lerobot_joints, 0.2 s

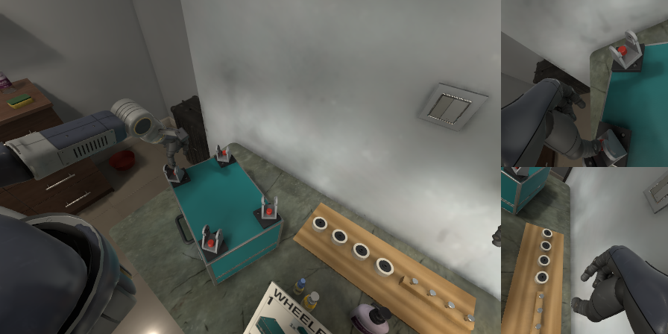R joints 83 72 -63 95 96 -88 -36, 431 -369 340, 0 0 -100, 71 70 0, 17, tips 15 25 125, 15 69 126, 6 43 75, -10 40 66, -22 39 60. L joints 80 89 -99 92 75 -52 22, 496 425 240, -9 2 -100, -99 -8 9, 37, tips 15 -11 125, 15 -82 126, 6 -43 74, -10 -40 66, -21 -39 59. Torso joints 636. Base. Camera 107 29 747, 63 24 -74, 36 -93 0
{"right_j1.pos": 83.1, "right_j2.pos": 71.7, "right_j3.pos": -62.7, "right_j4.pos": 95.0, "right_j5.pos": 95.7, "right_j6.pos": -87.9, "right_j7.pos": -36.4, "right_grip.pos": 17, "right_thumb_x.pos": 14.9, "right_thumb_y.pos": 24.6, "right_thumb_z.pos": 124.5, "right_index_x.pos": 15.3, "right_index_y.pos": 69.1, "right_index_z.pos": 125.7, "right_middle_x.pos": 6.1, "right_middle_y.pos": 43.3, "right_middle_z.pos": 74.7, "right_ring_x.pos": -9.9, "right_ring_y.pos": 40.3, "right_ring_z.pos": 66.3, "right_little_x.pos": -21.6, "right_little_y.pos": 39.1, "right_little_z.pos": 59.9, "left_j1.pos": 79.9, "left_j2.pos": 88.5, "left_j3.pos": -98.7, "left_j4.pos": 92.2, "left_j5.pos": 74.7, "left_j6.pos": -51.6, "left_j7.pos": 22.2, "left_grip.pos": 39, "left_thumb_x.pos": 14.8, "left_thumb_y.pos": -10.7, "left_thumb_z.pos": 124.9, "left_index_x.pos": 14.7, "left_index_y.pos": -82.3, "left_index_z.pos": 125.5, "left_middle_x.pos": 5.8, "left_middle_y.pos": -43.4, "left_middle_z.pos": 74.3, "left_ring_x.pos": -10.3, "left_ring_y.pos": -40.1, "left_ring_z.pos": 65.7, "left_little_x.pos": -21.1, "left_little_y.pos": -38.7, "left_little_z.pos": 59.5, "t1.pos": 636.4, "forward.pos": 0.0, "left.pos": 0.0, "turn_left.pos": 0.0}

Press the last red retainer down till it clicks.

{"right_j1.pos": 83.2, "right_j2.pos": 71.7, "right_j3.pos": -62.7, "right_j4.pos": 95.0, "right_j5.pos": 95.7, "right_j6.pos": -88.0, "right_j7.pos": -36.4, "right_grip.pos": 18, "right_thumb_x.pos": 15.4, "right_thumb_y.pos": 24.7, "right_thumb_z.pos": 124.3, "right_index_x.pos": 15.0, "right_index_y.pos": 69.5, "right_index_z.pos": 125.7, "right_middle_x.pos": 6.0, "right_middle_y.pos": 43.2, "right_middle_z.pos": 74.9, "right_ring_x.pos": -10.0, "right_ring_y.pos": 41.0, "right_ring_z.pos": 66.2, "right_little_x.pos": -21.1, "right_little_y.pos": 38.9, "right_little_z.pos": 60.4, "left_j1.pos": 78.7, "left_j2.pos": 87.9, "left_j3.pos": -98.5, "left_j4.pos": 90.0, "left_j5.pos": 75.8, "left_j6.pos": -52.0, "left_j7.pos": 21.0, "left_grip.pos": 39, "left_thumb_x.pos": 14.8, "left_thumb_y.pos": -10.4, "left_thumb_z.pos": 124.7, "left_index_x.pos": 14.5, "left_index_y.pos": -82.0, "left_index_z.pos": 125.2, "left_middle_x.pos": 5.8, "left_middle_y.pos": -43.5, "left_middle_z.pos": 73.8, "left_ring_x.pos": -10.4, "left_ring_y.pos": -40.4, "left_ring_z.pos": 65.7, "left_little_x.pos": -20.6, "left_little_y.pos": -38.6, "left_little_z.pos": 59.5, "t1.pos": 636.4, "forward.pos": 0.0, "left.pos": 0.0, "turn_left.pos": 0.0}
